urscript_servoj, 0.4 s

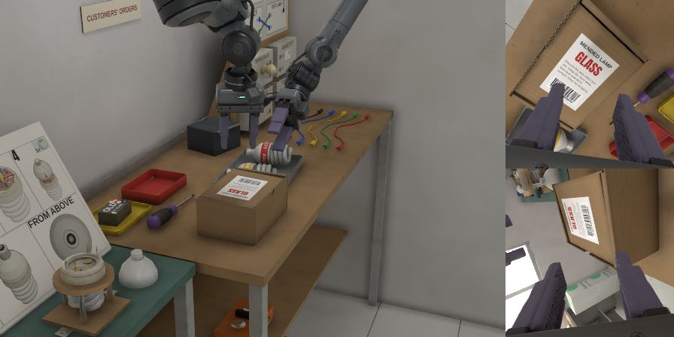R joints 63 45 -126 77 3 42 -48, 404 -169 159, -6 86 -50, 4 -50 -86, 50. L joints 63 14 -94 89 -75 -29 106, 405 16 206, 6 -3 -100, 82 57 3, 50. Torso joints 741. Base. Camera -236 1160 661, 44 -82 -37, -88 -47 0
servoj([1.0921, 0.7842, -2.1979, 1.3402, 0.0595, 0.7353, -0.8412]) # right
rq_move(119) # right
servoj([1.1032, 0.2527, -1.6436, 1.5580, -1.3117, -0.5003, 1.8551]) # left
rq_move(120) # left
set_torso([0.741])
set_base([0.000, 0.000, 0.0000])

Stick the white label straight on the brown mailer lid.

servoj([1.1322, 0.8411, -2.1993, 1.3989, 0.0176, 0.7450, -0.8641]) # right
servoj([1.1692, 0.2964, -1.6927, 1.6319, -1.3048, -0.4445, 1.9017]) # left
set_base([0.000, 0.000, 0.0002])
